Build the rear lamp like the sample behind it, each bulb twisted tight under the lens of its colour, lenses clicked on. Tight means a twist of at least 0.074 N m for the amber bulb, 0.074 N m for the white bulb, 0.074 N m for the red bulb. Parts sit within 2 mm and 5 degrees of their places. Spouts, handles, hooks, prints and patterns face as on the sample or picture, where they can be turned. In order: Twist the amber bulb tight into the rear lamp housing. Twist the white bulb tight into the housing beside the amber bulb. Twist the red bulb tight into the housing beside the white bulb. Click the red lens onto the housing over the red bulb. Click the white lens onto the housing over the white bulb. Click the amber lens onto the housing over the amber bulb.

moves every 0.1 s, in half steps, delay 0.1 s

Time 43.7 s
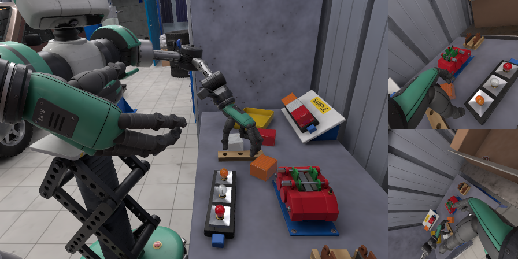C526 R484527332545514588567560456096t515488623i521606624m504606625r487607622l472604602e384562322 L529599414490597478414503550074t515497624i524409626m506409625r490460566l478461559e493550521

L528500572491440502500
L528500572490440498500
L526500573490440495500
L526500571490440495500
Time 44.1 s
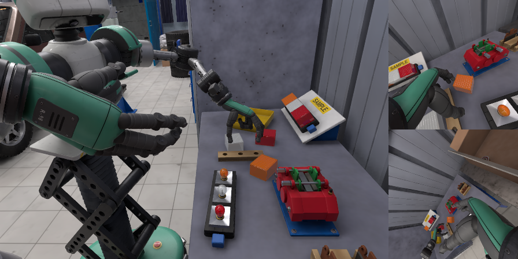C526 R484527332545514588567560456096t515488623i521606624m504606625r487607622l472604602e384562322 L536599432503595468400504501074t515497624i524409626m506409625r490460566l479461560e489551530

L526502571490440495500e488502516
L526502571490438495500e491500514
L526502571490438495500e494504508
L527502568490440495500e496506504
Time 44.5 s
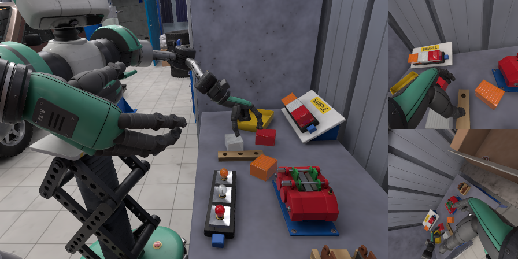C526 R484527332545514588567560456096t515488623i521606624m504606625r487607622l472604602e384562322 L543600447521592467410505457074t515497624i524409626m506409625r490460566l479461560e486552534

L528502569490440495500
L528502569489440494500
L525502566490442495500
L525502561492446497500
